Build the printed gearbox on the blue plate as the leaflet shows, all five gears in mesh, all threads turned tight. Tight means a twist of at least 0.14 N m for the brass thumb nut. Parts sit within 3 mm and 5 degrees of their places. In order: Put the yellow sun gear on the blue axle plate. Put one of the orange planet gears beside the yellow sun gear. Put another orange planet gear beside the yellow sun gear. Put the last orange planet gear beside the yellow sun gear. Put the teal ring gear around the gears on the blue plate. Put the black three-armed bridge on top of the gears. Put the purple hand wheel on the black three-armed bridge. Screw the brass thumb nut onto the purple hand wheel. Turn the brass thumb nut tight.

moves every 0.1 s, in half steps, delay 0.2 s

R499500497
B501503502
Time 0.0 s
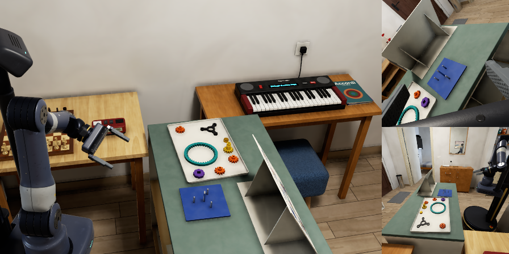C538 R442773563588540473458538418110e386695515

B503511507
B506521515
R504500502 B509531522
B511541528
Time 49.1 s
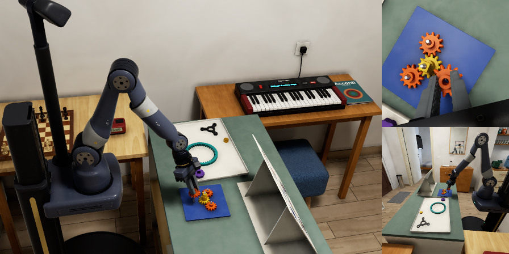C538 R511827570533592479446500416016e447702582

hold
hold
R500504500
R500508500
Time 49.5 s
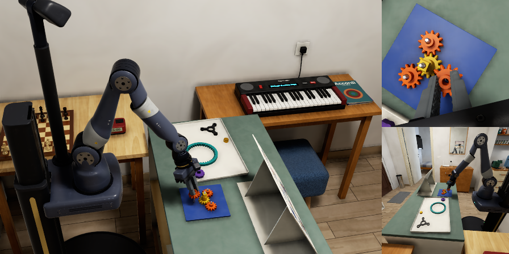C538 R511828570533592479446500416016e448703583

R500510500
R500510500
R500510500
R500510500
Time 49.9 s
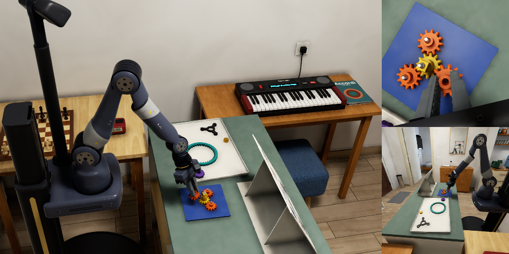C538 R512830570533592479446500416016e449703583

R499510498
R500498500
hold
hold
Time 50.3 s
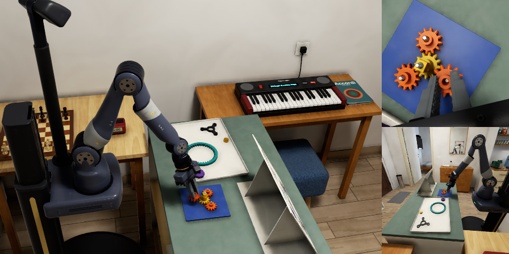C538 R512832570533592479446500416016e451705583

R499500498
hold
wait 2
R497502500
R497506500500498500500
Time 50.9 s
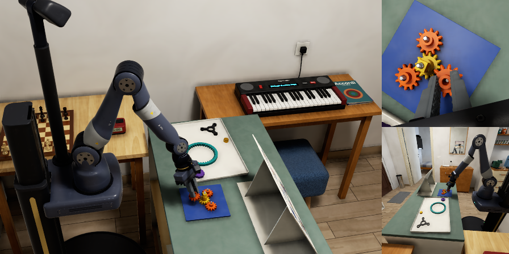C538 R512831570533592479446500416016e451704583

R499510498
R499510498
R500510500
R500510500
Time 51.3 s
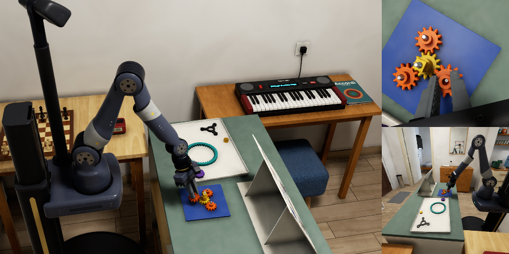C538 R511833570533592480447500415016e452705582

R499510498
R497510500
R498510501
R499510498
